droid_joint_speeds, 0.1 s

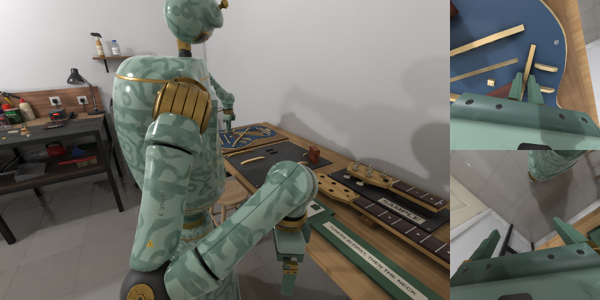R joints -16 39 18 142 155 165 138, 242 -361 86, -1 1 -100, 18 98 1, 110. L joints 17 100 -61 81 127 -52 -34, 240 667 32, 0 0 -100, 39 92 0, 13. Torso joints 383. Base. Camera 101 -662 511, 7 90 -42, 99 -10 -4

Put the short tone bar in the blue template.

[0.00, 0.00, 0.00, 0.00, 0.00, 0.00, 0.00, 0.00, 0.04, 0.30, 0.15, 0.25, 0.13, -0.26, 0.22, 0.88, 0.000, 0.000, 0.000, 0.00]
